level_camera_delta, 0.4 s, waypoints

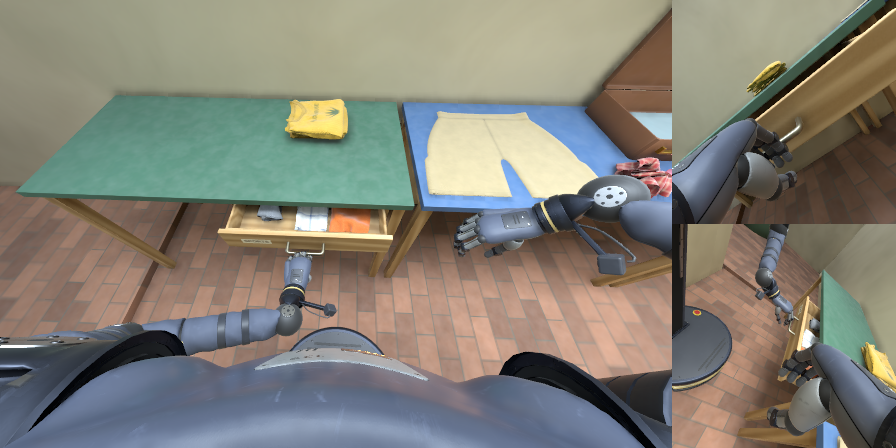R 320 469 216, 1 100 0, -99 1 14, 44, tips 14 18 124, 21 76 125, 4 76 125, -13 77 122, -28 79 109. L -92 699 273, 3 88 47, -5 47 -88, 12, tips 15 -33 125, 21 -60 125, 4 -60 125, -12 -61 122, -28 -63 109. Base. Head 3 58. Camera 1401, 0 85 53, 100 0 0

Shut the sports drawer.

R500500500500500500501t500500500i500500500r500500500l500500500 L502500540500500500501t500500500i500500500m501496501r500500500l500500500 B500500500 E499500
